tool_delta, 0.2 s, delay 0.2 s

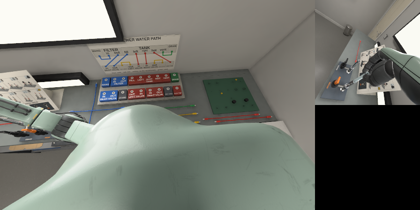R -738 440 173, -4 100 4, -99 -4 16, 1, tips 19 46 148, 30 66 150, 8 66 150, -14 52 67. Base. Camera 1641, 0 91 41, 100 0 0

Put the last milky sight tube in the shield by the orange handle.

R501499544500500500499t499509497i499495498m500495498r500499501 B500500500
